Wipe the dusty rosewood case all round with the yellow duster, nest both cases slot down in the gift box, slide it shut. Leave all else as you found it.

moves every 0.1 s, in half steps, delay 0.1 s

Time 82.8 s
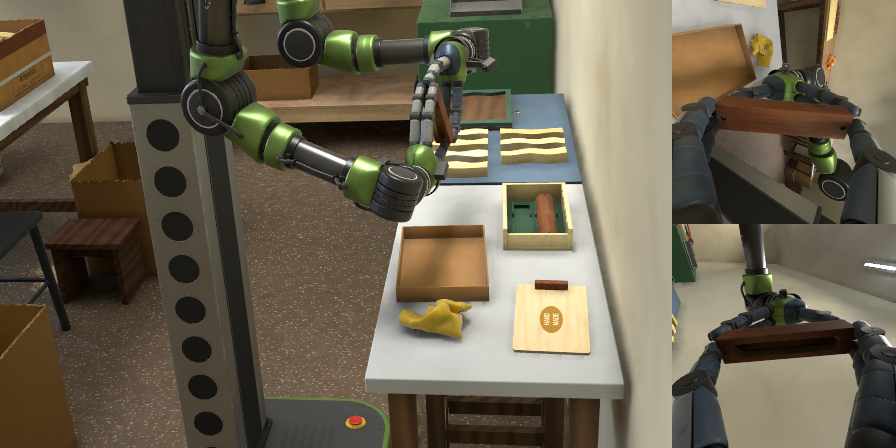C524 R534637662531450581476413456126t500425645i512576645m488576646e441614642 L536634667469550419475414456126t500578644i512425646m488425646e475616743

Lt500502499i500504501
Lt500498501i500501500m500503501
Lt500493503i500503501m500506502
Lt500489505i500506503m500509503
Lt500487505i500510504m500511504
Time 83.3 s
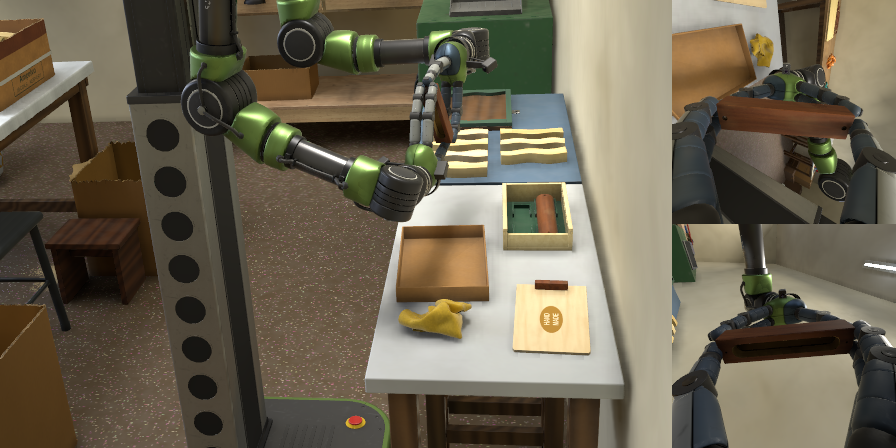C524 R534637662531450581476413456126t500425645i512576645m488576646e441614642 L536634667469550419475414456126t500577644i512426646m488427646e475616743

hold
Lt500488504i500511503m500512503
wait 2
Rt500507502i500496501m500494502
Rt500499500i500500501m500500501
Ri500501499m500501499
Rt500497499i500502499m500502499
Rt500497498i500503497m500503497
Rt500491495i500508495m500508495
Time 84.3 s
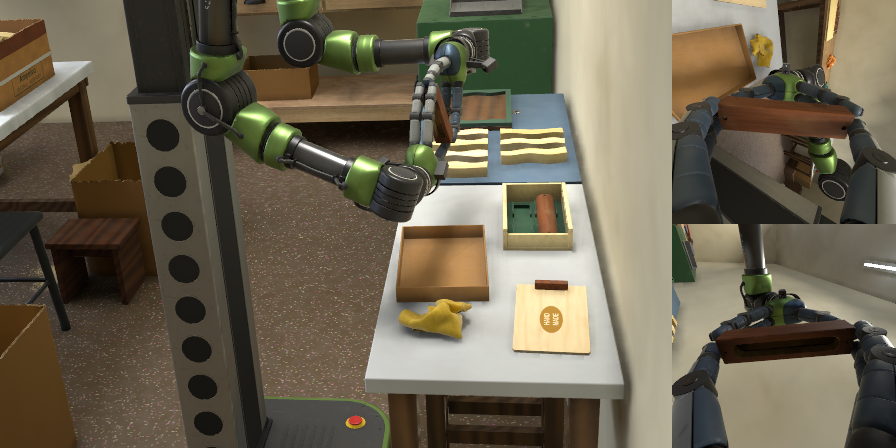C524 R534637662531450581476413456126t500422644i512578644m488578645e441614642 L536634667469550419475414456126t500577644i512427647m488428646e475616743

Rt500491494
Rt500494496i500505497m500505497
hold
hold
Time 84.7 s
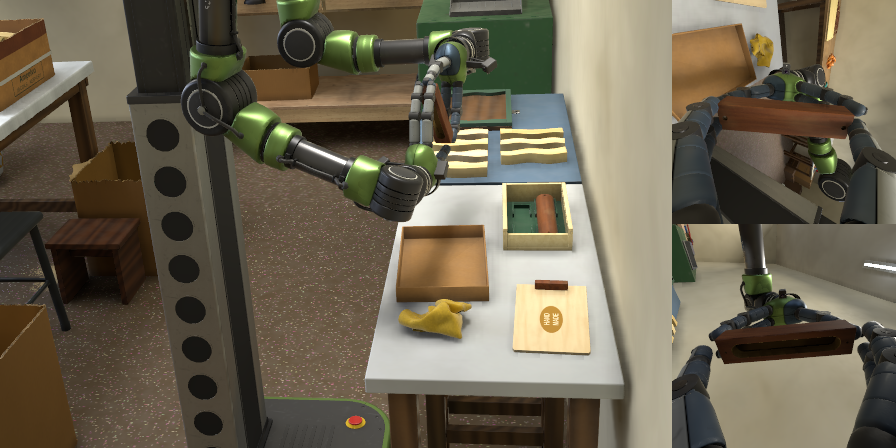C524 R534637662531450581476413456126t500414639i512585640m488585640e441614642 L536634667469550419475414456126t500577644i512427647m488428646e475616743

R493508486 L502498505
R483526458498500499500 L511498516503498499500
R484540436488502502500 L523510523513496495500
R497544431476504505500 L535530524524492489500
